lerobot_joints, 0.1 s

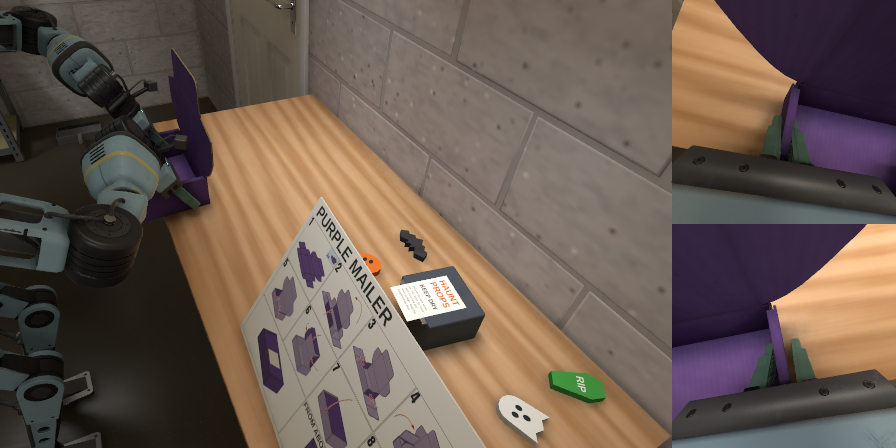R joints 91 21 -84 104 -146 93 -102, 527 -59 26, 50 -9 -86, 1 -99 11, 22. L joints 98 45 -91 118 41 -77 80, 520 180 41, 50 1 -86, 1 -100 0, 9. Torso joints 398. Base. Camera 419 -890 677, 39 63 -67, 88 -48 6
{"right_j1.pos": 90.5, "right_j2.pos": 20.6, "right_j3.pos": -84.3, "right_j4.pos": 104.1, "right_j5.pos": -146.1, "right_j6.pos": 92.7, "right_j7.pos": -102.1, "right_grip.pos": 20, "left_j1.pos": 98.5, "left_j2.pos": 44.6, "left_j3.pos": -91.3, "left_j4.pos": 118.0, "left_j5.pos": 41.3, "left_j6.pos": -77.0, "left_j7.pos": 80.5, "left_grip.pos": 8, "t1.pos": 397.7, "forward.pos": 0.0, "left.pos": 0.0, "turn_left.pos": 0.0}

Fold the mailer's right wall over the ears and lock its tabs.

{"right_j1.pos": 89.4, "right_j2.pos": 20.6, "right_j3.pos": -85.4, "right_j4.pos": 102.8, "right_j5.pos": -147.4, "right_j6.pos": 91.2, "right_j7.pos": -101.6, "right_grip.pos": 20, "left_j1.pos": 98.6, "left_j2.pos": 44.4, "left_j3.pos": -91.3, "left_j4.pos": 117.6, "left_j5.pos": 41.6, "left_j6.pos": -77.2, "left_j7.pos": 80.2, "left_grip.pos": 0, "t1.pos": 396.8, "forward.pos": 0.0, "left.pos": 0.1, "turn_left.pos": 0.0}
